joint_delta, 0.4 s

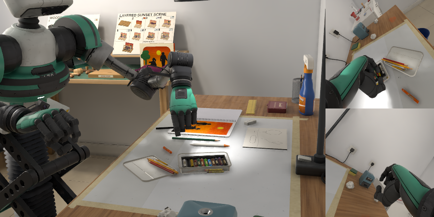R joints 1 42 9 133 11 -37 34, 559 -288 170, 73 4 -68, 68 3 73, 5, tips 18 32 106, 18 62 108, 7 43 74, -10 40 66, -22 39 60. L joints 59 26 -34 92 59 -85 -19, 582 91 83, -3 6 -100, -54 84 6, 6, tips 18 -32 107, 18 -62 108, 6 -43 74, -10 -40 66, -21 -40 59. Torso joints 166. Base. Camera 1191 -841 484, -56 78 -28, 82 57 -5

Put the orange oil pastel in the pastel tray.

R500500500500500500500501t500500500i499500500m500500499r500499499l500500500 L528491499406655435202501t500500500i500500500m500500500r500500499l499500500 B500500500
